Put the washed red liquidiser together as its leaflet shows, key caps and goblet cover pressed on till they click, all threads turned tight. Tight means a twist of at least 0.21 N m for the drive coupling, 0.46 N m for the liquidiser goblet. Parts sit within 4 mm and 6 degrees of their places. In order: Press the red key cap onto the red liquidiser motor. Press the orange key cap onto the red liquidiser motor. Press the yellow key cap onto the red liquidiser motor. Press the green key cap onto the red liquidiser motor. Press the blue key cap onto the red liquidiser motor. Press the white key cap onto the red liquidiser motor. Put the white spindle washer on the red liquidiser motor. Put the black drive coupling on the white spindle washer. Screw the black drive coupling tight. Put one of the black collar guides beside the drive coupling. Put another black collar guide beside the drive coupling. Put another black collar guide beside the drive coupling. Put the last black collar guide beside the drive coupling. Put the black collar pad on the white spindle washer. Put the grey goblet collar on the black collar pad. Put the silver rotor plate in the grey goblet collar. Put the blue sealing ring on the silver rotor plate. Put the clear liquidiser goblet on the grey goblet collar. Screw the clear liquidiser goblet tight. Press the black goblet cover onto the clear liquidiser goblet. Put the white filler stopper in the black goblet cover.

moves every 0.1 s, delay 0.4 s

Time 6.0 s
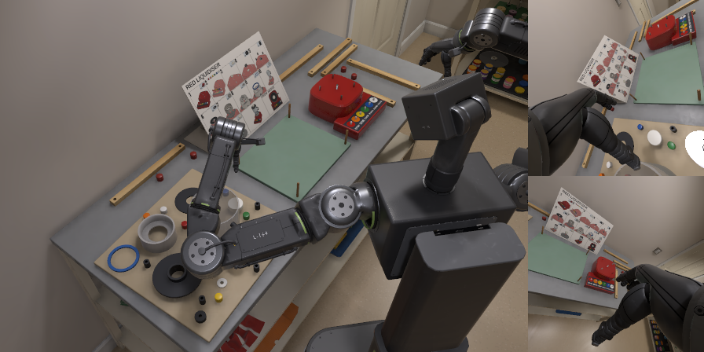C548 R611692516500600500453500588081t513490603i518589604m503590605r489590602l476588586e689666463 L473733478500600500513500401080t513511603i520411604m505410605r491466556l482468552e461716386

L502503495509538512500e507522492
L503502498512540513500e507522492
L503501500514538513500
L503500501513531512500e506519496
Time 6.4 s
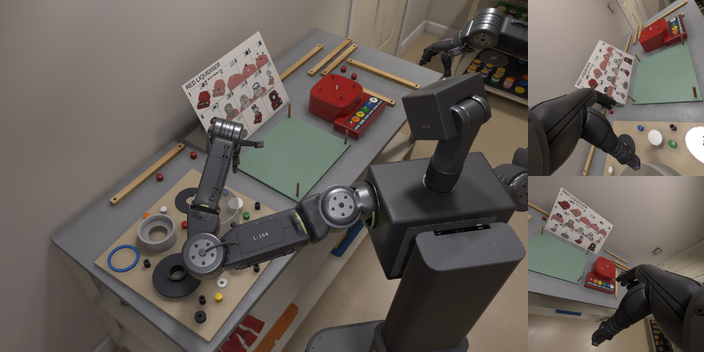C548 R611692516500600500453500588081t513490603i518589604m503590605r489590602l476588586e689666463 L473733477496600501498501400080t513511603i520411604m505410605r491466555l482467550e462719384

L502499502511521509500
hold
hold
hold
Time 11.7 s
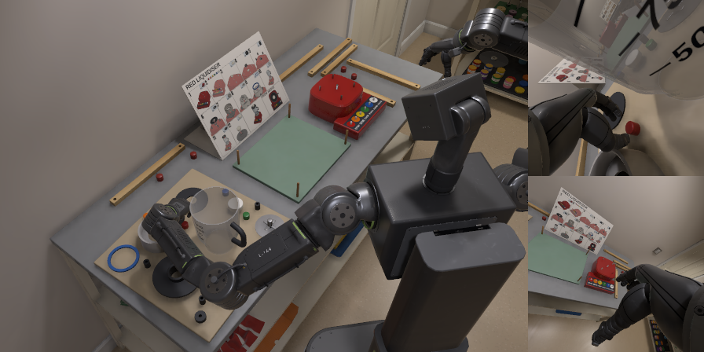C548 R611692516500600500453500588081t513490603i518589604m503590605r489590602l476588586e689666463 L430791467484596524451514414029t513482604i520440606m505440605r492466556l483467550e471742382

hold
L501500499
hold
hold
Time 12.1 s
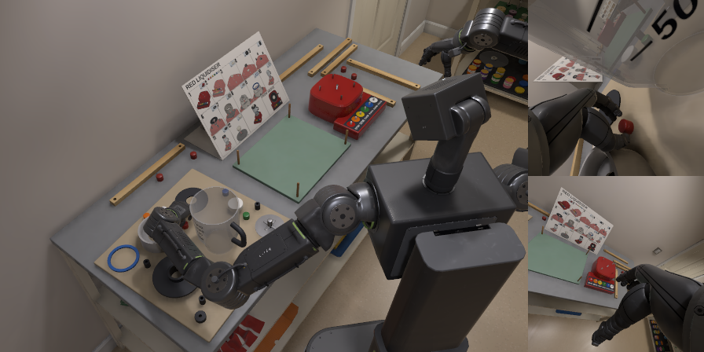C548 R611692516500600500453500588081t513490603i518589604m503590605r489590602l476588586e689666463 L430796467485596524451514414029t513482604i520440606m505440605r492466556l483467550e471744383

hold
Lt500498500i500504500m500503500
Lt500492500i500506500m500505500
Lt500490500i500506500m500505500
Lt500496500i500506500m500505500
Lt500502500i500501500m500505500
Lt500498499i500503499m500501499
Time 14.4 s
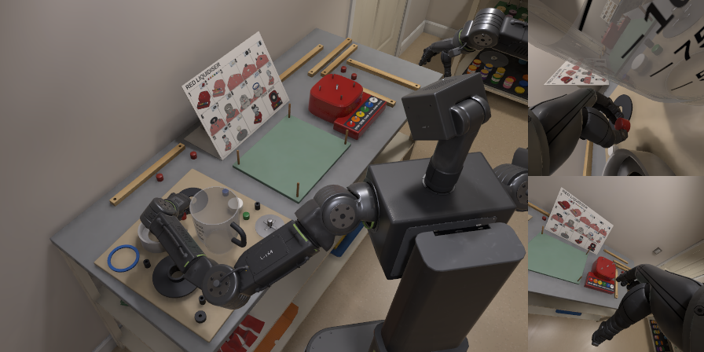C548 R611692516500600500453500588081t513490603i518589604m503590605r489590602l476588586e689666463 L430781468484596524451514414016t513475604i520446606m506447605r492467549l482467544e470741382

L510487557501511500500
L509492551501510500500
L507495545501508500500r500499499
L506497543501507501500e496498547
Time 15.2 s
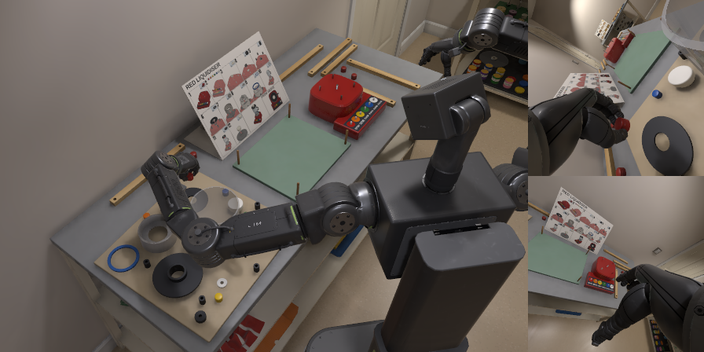C548 R611692516500600500453500588081t513490603i518589604m503590605r489590602l476588586e689666463 L435769496490596526436514425015t513474604i520447606m505447605r491465547l482465543e459726407

L530499568500509501500
L536498568500508501500
L543498564
L548498559501503501500
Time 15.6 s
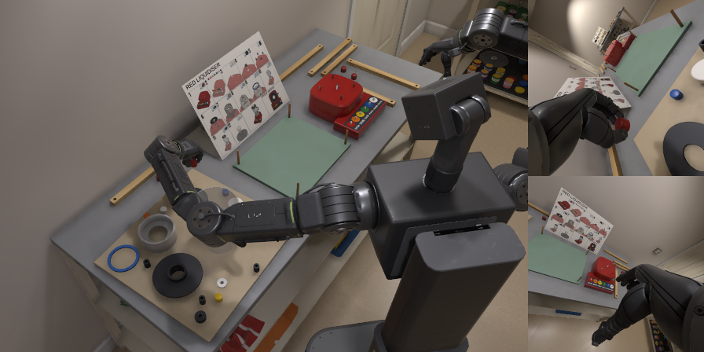C548 R611692516500600500453500588081t513490603i518589604m503590605r489590602l476588586e689666463 L437769510492596528431514429015t513474604i520447606m505447605r491464547l482465543e462732421

L554499553e523499537
L558500548501499501500
L562501543501498501500
L566501538501497501500
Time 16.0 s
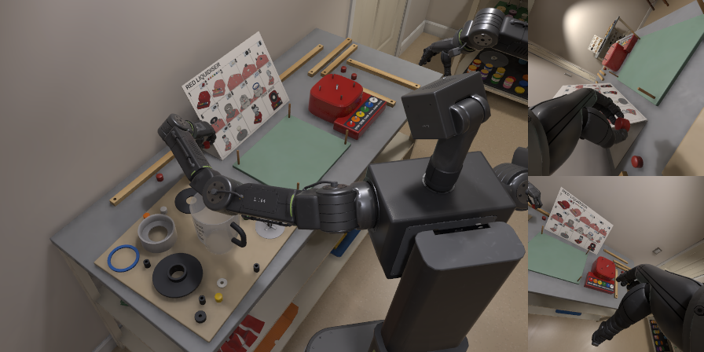C548 R611692516500600500453500588081t513490603i518589604m503590605r489590602l476588586e689666463 L447769531495596528425514436015t513474604i520447606m505447605r491464547l482465543e470733444

L569501533
L571501528501498500500
L572500524501498499500
L572501520
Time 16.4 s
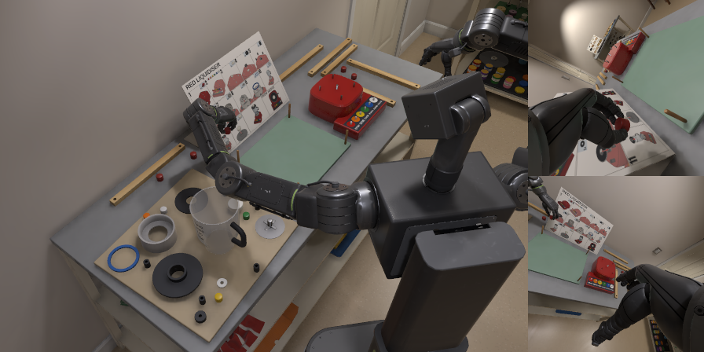C548 R611692516500600500453500588081t513490603i518589604m503590605r489590602l476588586e689666463 L464769548494596528424514436015t513474604i520447606m505447605r491464547l482465543e477734455

L573501516500498500500
L573502513500498500500t501489497i498508497r500499500e520508514
L574502512500497500500
L574503512501497499500
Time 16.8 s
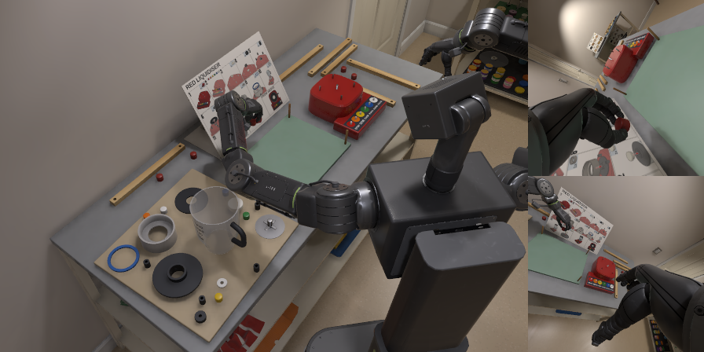C548 R612692516500600500453500588081t513490603i518589604m503590605r489590602l476588586e689666463 L489770559492596528426513434015t513474604i520447606m505447605r491464547l482465543e485738460

L574504513501496499500
L573506513501495500500
L573507513501494500500
L573508513501494500500
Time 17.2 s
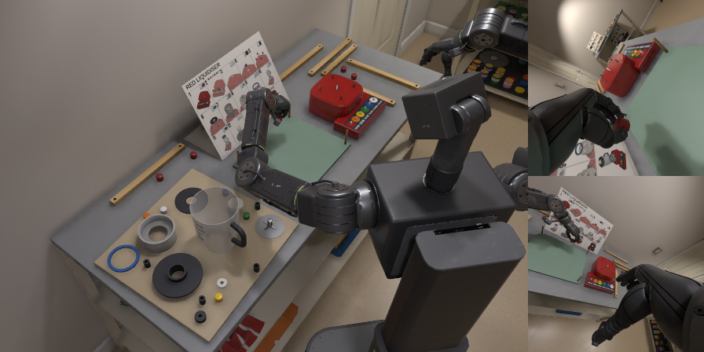C548 R612692516500600500453500588081t513490603i518589604m503590605r489590602l476588586e689666463 L510771563491596527428513432015t512475604i520447605m505447605r492464547l482465543e489741463

L573509513500493500500
L572510513500492500500e549496522
L571511514500492500500e553492521
L567511513501492500500
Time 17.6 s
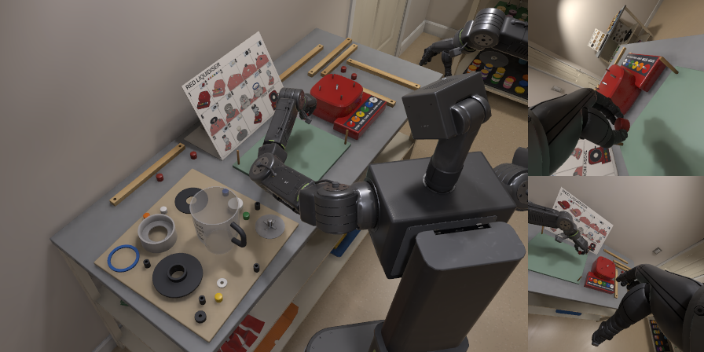C548 R612692516500600500453500588081t513490603i518589604m503590605r489590602l476588586e689666463 L536773568490596527432513428015t512475604i520447605m505447605r492464547l482465543e503743471

L558509511501493500500
L545509508501494500500
L528511504
L514513501
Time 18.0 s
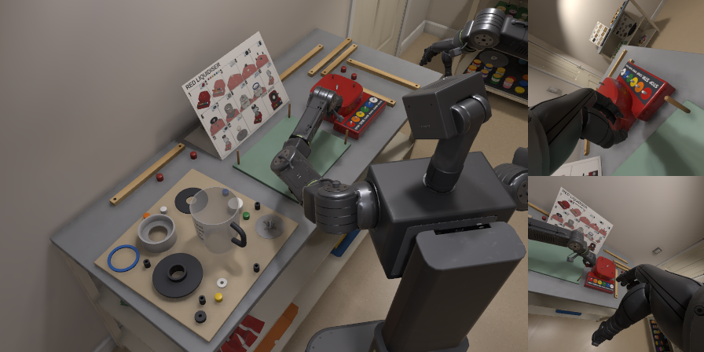C548 R612692516500600500453500588081t513490603i518589604m503590605r489590602l476588586e689666463 L556776572488596526438513423015t512475604i520447605m505447605r492464547l482465543e515743476

hold
L500505498
hold
hold
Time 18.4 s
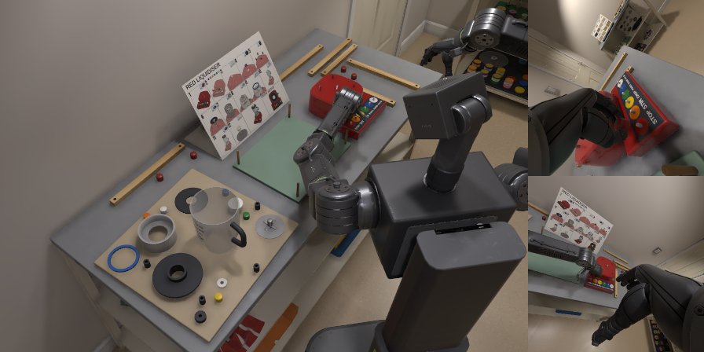C548 R612692516500600500453500588081t513490603i518589604m503590605r489590602l476588586e689666463 L573780575486596525443513419015t512475604i520447605m505447605r492464547l482465543e530740480

hold
hold
hold
L498499498
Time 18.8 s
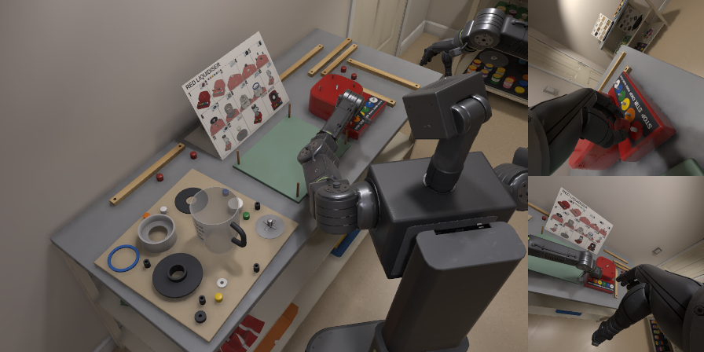C548 R612692516500600500453500588081t513490603i518589604m503590605r489590602l476588586e689666463 L574782575486596526444514419015t512475604i520447605m505447605r492464547l482465543e532741479

L497499498
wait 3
L499500499
L499505498
L499510498
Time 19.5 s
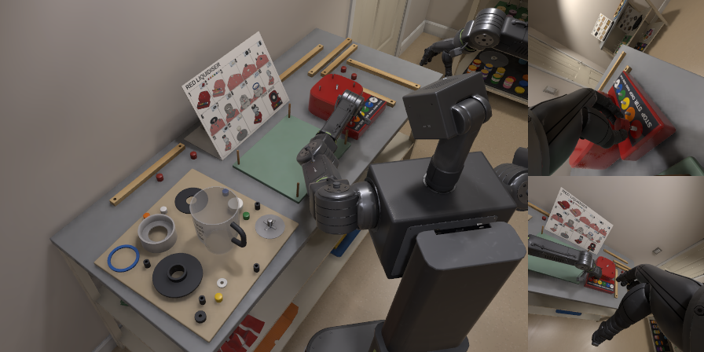C548 R612692516500600500453500588081t513490603i518589604m503590605r489590602l476588586e689666463 L574782575486596526444514419015t512475604i520447605m505447605r492464547l482465543e531741479

L499513497
L499513498
hold
L500504498
hold
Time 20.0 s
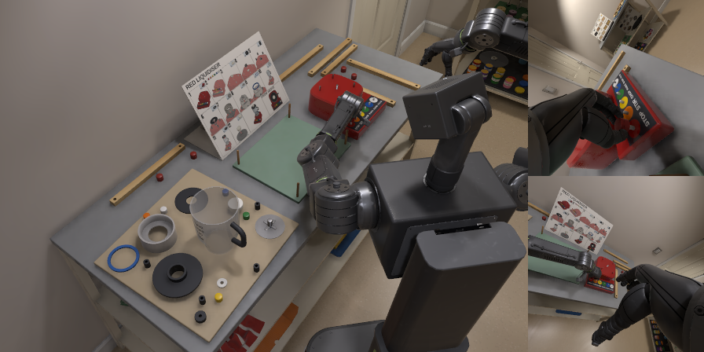C548 R612692516500600500453500588081t513490603i518589604m503590605r489590602l476588586e689666463 L574785575486596526444514419015t512475604i520447605m505447605r492464547l482465543e532742479

hold
hold
L499501499t502486496i499508498m500505498
L499504499t503482494i498510497m500507497e502496502
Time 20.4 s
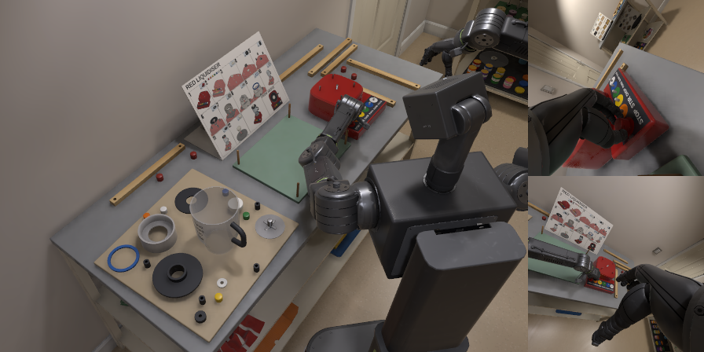C548 R612692516500600500453500588081t513490603i518589604m503590605r489590602l476588586e689666463 L574788575486596526444514419015t512475604i520447605m505447605r492464547l482465543e533742479

L499507498t503481493e502496502
L499509498i498511497e502496502
L498509498m500507497
Lm500508497
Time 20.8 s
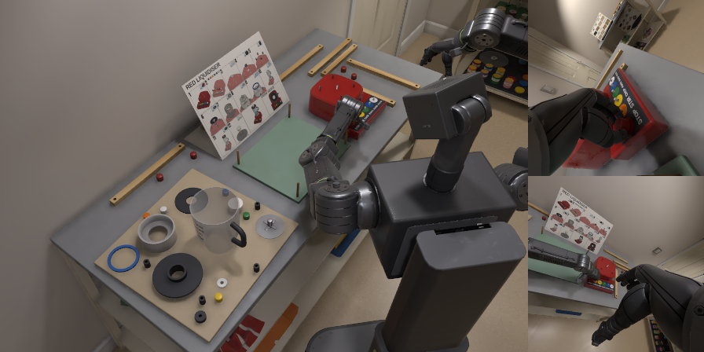C548 R612692516500600500453500588081t513490603i518589604m503590605r489590602l476588586e689666463 L574788575486596526444514419014t512474604i520447605m505447605r492464547l482465543e533742479

Lt503483494
hold
L499504499
L499500499
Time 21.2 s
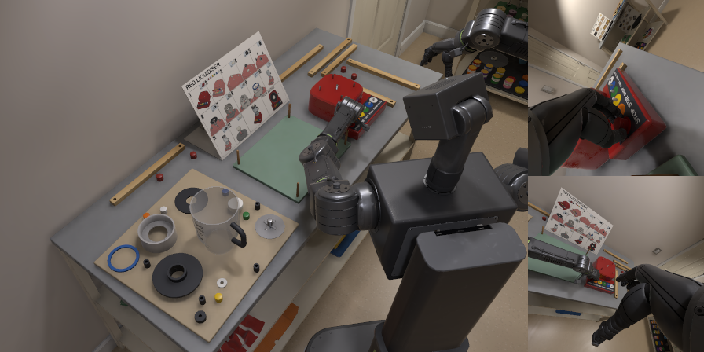C548 R612692515500600500453500588081t513490603i518589604m503590605r489590602l476588586e689666463 L574789575486595526444514419014t512473603i519447605m505447605r492464547l482465543e533741479

L499498499
L498496499
hold
hold
L499497498
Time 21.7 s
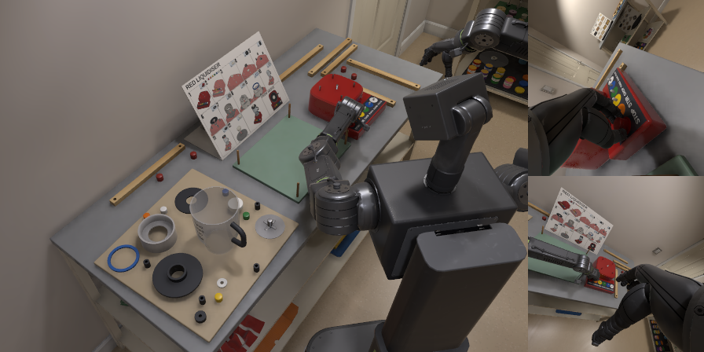C548 R612692516500600500453500588081t513490603i518589604m503590605r489590602l476588586e689666463 L574789575486596526444514419014t512473604i519447606m505447605r492464547l482465543e533741479

hold
hold
Lt502486496i499509497m500506498
Lt500495499i500503499m500502499
Lt500501500i500499500m500499500
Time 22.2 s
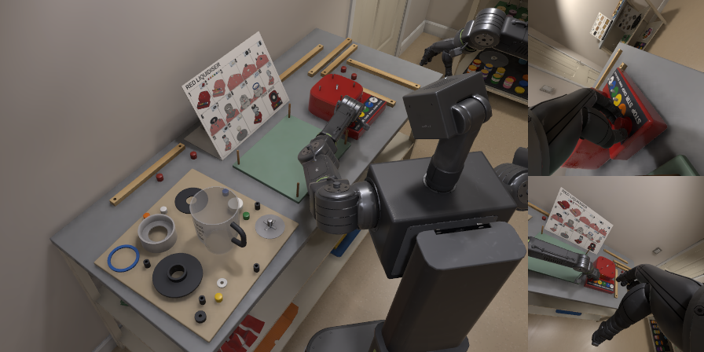C548 R612692516500600500453500588081t513490603i518589604m503590605r489590602l476588586e689666463 L574788575486596526444514419014t513474604i519447606m505447605r492464547l482465543e532741479

Lt500501500m500499500
Lt500501500i499498500m500498500
Lt500502500i499498500m500498500
Lt500503500i499496500m500496500
Li500497500m500498500
Lr500500501l500501502
Lt500501500r500500503l500501504
L499498498i501500499m500499500r500501503
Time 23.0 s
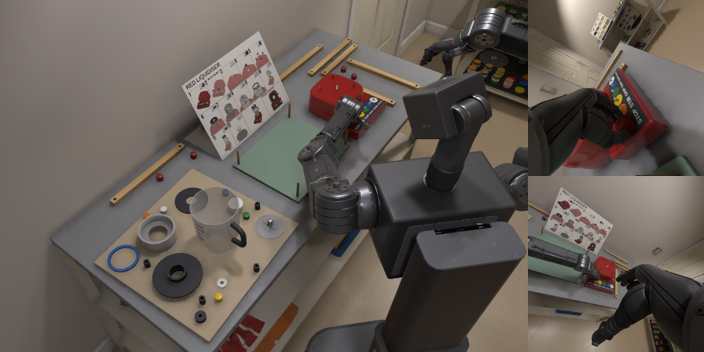C548 R612692516500600500453500588081t513490603i518589604m503590605r489590602l476588586e689666463 L574788575486596526444514419020t512477604i519444606m505444605r492464547l482465543e532741479

L499491498t500501500r500502506
L498483498l500500501
L495479498500499500500r500500503l500500501
L489478497500498500500r500500502l500500501
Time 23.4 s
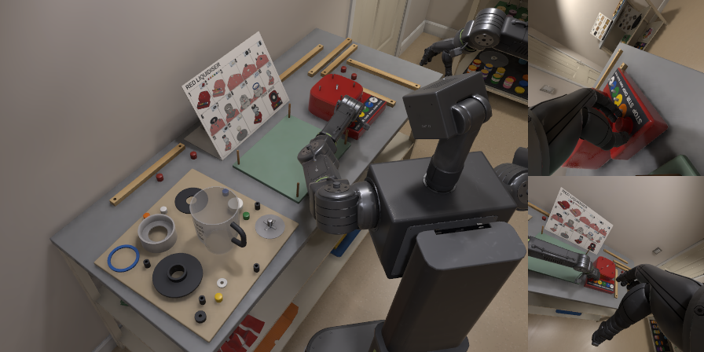C548 R612692516500600500453500588081t513490603i518589604m503590605r489590602l476588586e689666463 L574788575486596526444514419025t512479604i519441606m505442605r492464549l482466545e532741479

L476478495500495500500l500500501
L461476493499493500500l500500501
L448474491499490500500l500500501
L439473489499488500500l501501502
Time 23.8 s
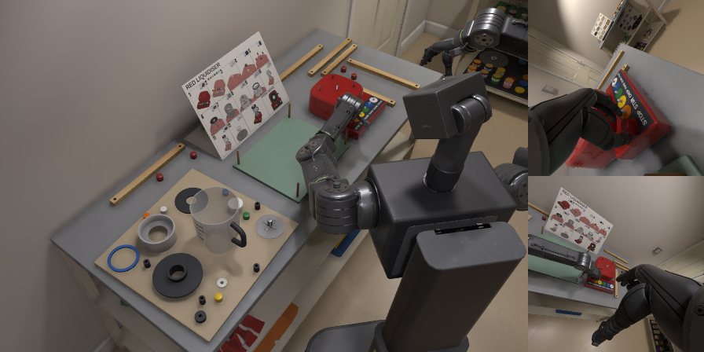C548 R612692516500600500453500588081t513490603i518589604m503590605r489590602l476588586e689666463 L573784575486596526444514418026t512480604i520441605m505441605r492466554l482466547e530740480

L434472488499487500500
L432473488498487500500e456493488
L431473487498486500500e458490488
L431475487498486500500
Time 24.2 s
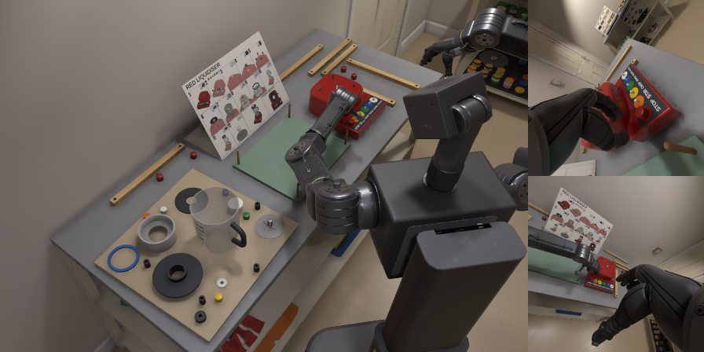C548 R612692516500600500453500588081t513490603i518589604m503590605r489590602l476588586e689666463 L564777574484596524449513415026t512480604i520441605m505441605r492466555l481466548e521740478

L431476486498485500500
L431477484498485500500
L431479483498484500500
L431481482498484500500
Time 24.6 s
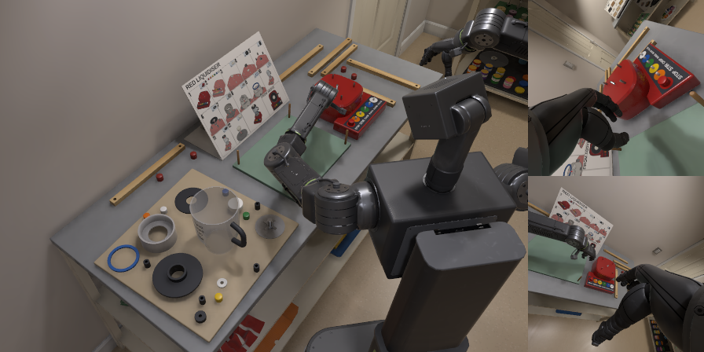C548 R612692516500600500453500588081t513490603i518589604m503590605r489590602l476588586e689666463 L542769570481596520462512408026t512480604i520441605m505441605r492466555l482467550e506739475

L431483480499483500500
L431485479498482500500
L431487477499481500500
L432490475498481500500e474490479
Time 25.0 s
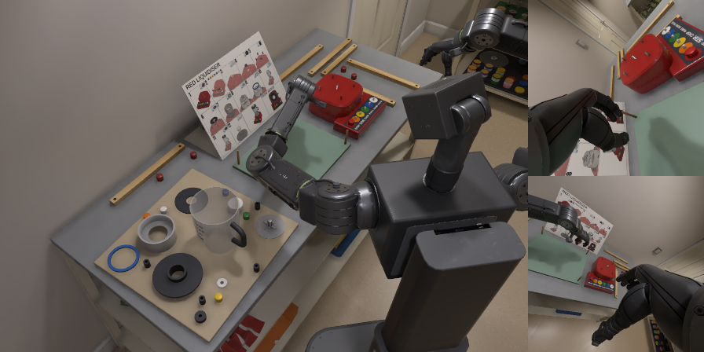C548 R612692516500600500453500588081t513490603i518589604m503590605r489590602l476588586e689666463 L520761566478596515478510403026t512480604i520441605m505441605r492466555l482467550e494736469

L433494473498481500500
L434497470498481500500
L434501467498480499500
L436504465499479499500
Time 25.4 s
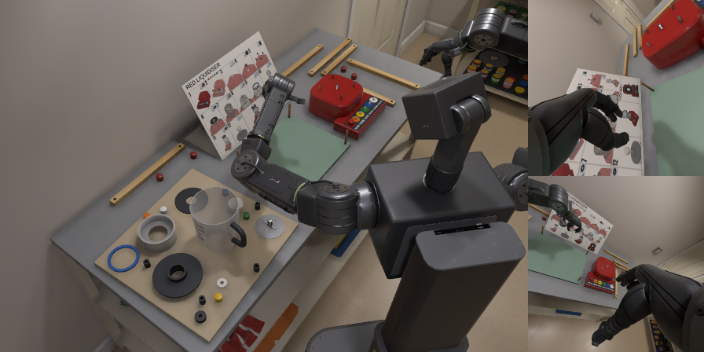C548 R612692516500600500453500588081t513490603i518589604m503590605r489590602l476588586e689666463 L498756560477597510497509400026t512480604i520441605m505441605r492466555l482467550e485734463

L438508462499479499500
L440512460499479500500
L443515458499479500500
L445518456499479500500
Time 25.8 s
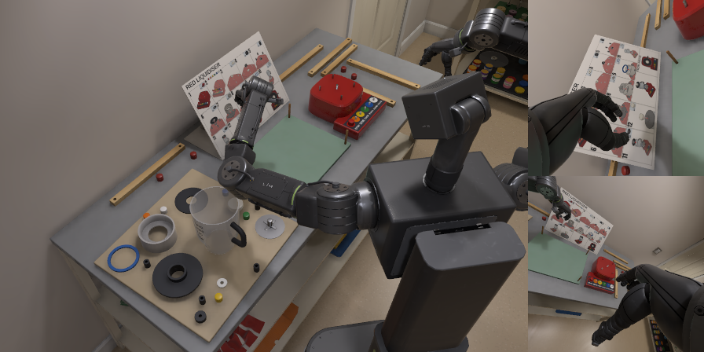C548 R612692516500600500453500588081t513490603i518589604m503590605r489590602l476588586e689666463 L476755551476597503518507402026t512480604i520441605m505441605r492466555l482467550e476732455

L447519454499479499500
L448520453499479499500e485495469
L449521452499478499500e487494470
L451522450499478499500e488493471
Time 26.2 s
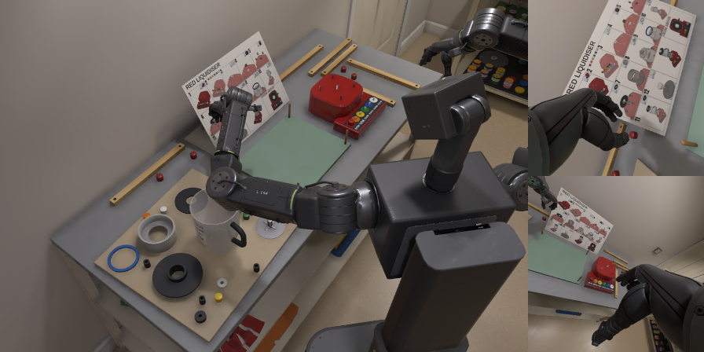C548 R611692516500600500453500588081t513490603i518589604m503590605r489590602l476588586e689666463 L456759539477597496541506409026t512480604i520441605m505441605r492466555l482467550e470732445

L453522449499477499500e490493473
L454522448499477499500
L455522447499476499500
L456522446499476499500
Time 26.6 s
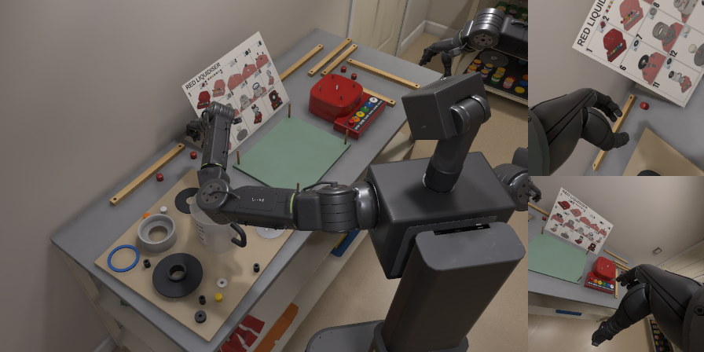C548 R611692516500600500453500588081t513490603i518589604m503590605r489590602l476588586e689666463 L439766524480598490561504421026t512480604i520441605m505441605r492466555l482467550e465731434

L457522445499476499500
L458523445499476499500
L459523445500476499500
L460522447500476499500
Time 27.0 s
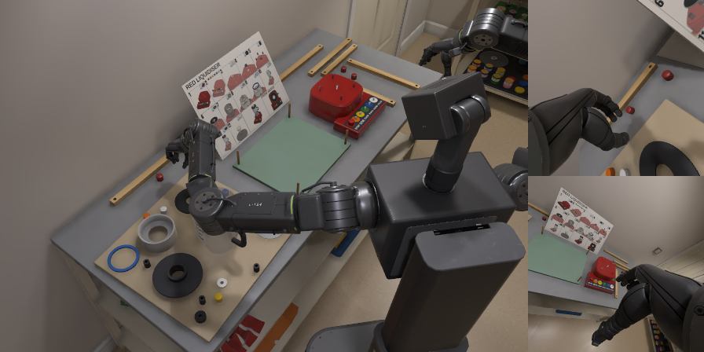C548 R611692516500600500453500588081t513490603i518589604m503590605r489590602l476588586e689666463 L424773508485598485579503439026t512480604i520441605m505441605r492466555l482467550e461728425

L466519453500479499500
L473516462500483500500
L483515475499490500500
L491514486
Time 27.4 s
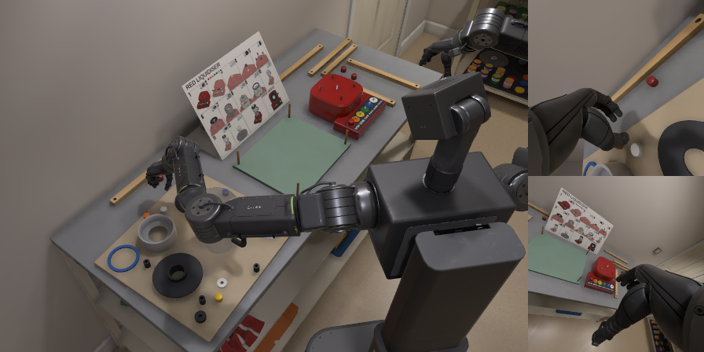C548 R611692516500600500453500588081t513490603i518589604m503590605r489590602l476588586e689666463 L410781490491598481592501462026t512480604i520441605m505441605r492466555l482467550e460726418

L498511494499498500500
hold
hold
L501499499
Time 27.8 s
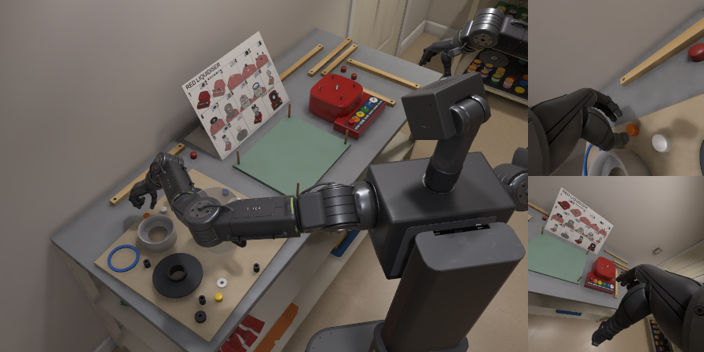C548 R611692516500600500453500588081t513490603i518589604m503590605r489590602l476588586e689666463 L400787477496598480598500482026t512480604i520441605m505441605r492466555l482467550e460726416

hold
hold
L502504499t500504500i500496500m500496500
L502510499
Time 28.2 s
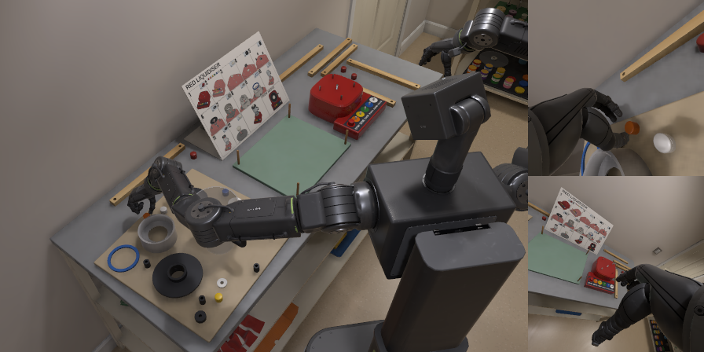C548 R611692516500600500453500588081t513490603i518589604m503590605r489590602l476588586e689666463 L399790476497598479599500483026t512480604i520441605m505441605r492466555l482467550e460728417

L502515499i500497500
L502515499
L502511499
hold
L501501499
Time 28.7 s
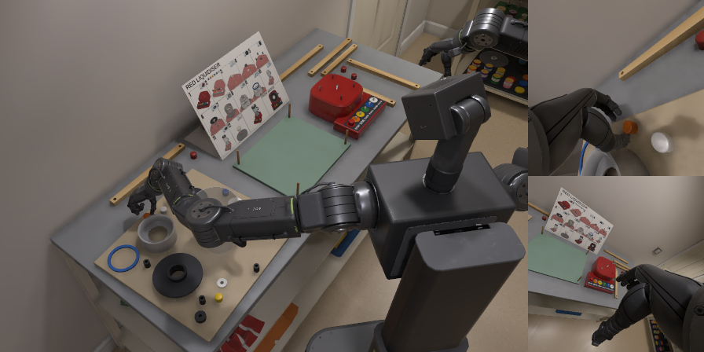C548 R611692516500600500453500588081t513490603i518589604m503590605r489590602l476588586e689666463 L399793476497598479599500483033t512483604i520437605m505437605r492466555l482467550e460729417

hold
hold
hold
hold
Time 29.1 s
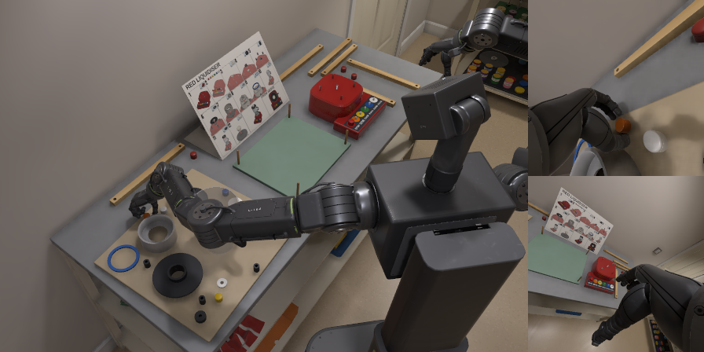C548 R611692516500600500453500588081t513490603i518589604m503590605r489590602l476588586e689666463 L399796476497598479599500483033t512483604i520437605m505437605r492466555l482467550e461731418

L502498500
hold
L503498500
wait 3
Lt500498500i500501500m500502500
Lt500492500i500507500m500508500
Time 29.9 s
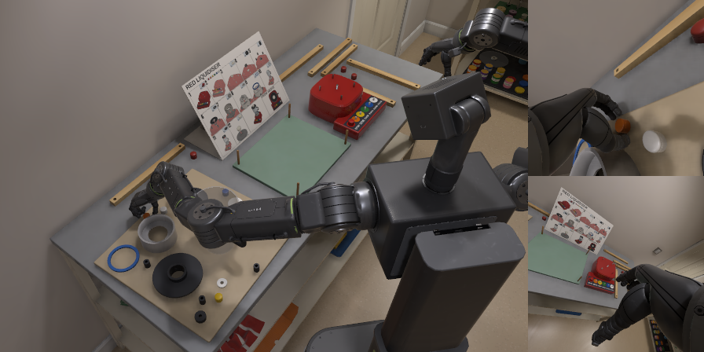C548 R611692516500600500453500588081t513490603i518589604m503590605r489590602l476588586e689666463 L399796476497598479599500483034t512483604i520437605m505437605r492466555l482467550e461731418

Lt500489500i500511500m500512500
Lt500497500i500504500m500503500
Lt501495499i499502500m500502499l500500499
Lt501491498i499502499m500503498r500500497l500500498
L501498499t501490497i499504499m500505498l501500498
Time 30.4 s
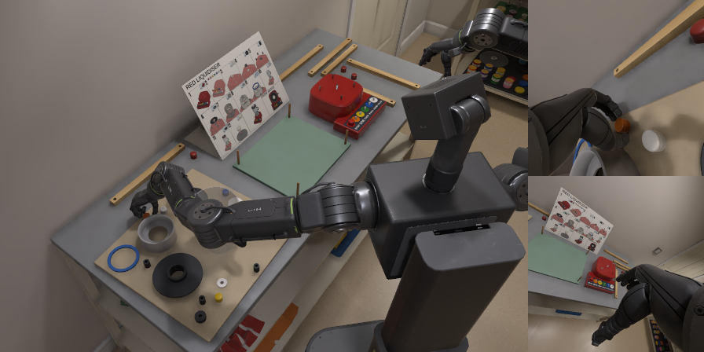C548 R611692516500600500453500588081t513490603i518589604m503590605r489590602l476588586e689666463 L400796476497598479599500483021t512477604i520443605m505444606r492466555l482467550e461731418

L501491499m500505498l501500498
L501483499i500505499m500506498r500500498l501499498
L502477498r500500498l500500498
L505474497r500500498l500500498
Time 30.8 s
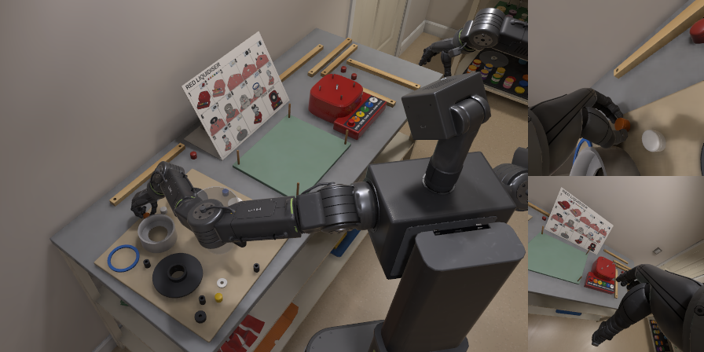C548 R611692516500600500453500588081t513490603i518589604m503590605r489590602l476588586e689666463 L400796476497598479599500483016t513474604i520445605m505445605r492466553l482467548e461731418

L511468493t500491498i499504499m499504499r500500498l500500498
L519460488
L527452483t501490498m500505499r500500498l500499498
L533446480500501500500m500505498
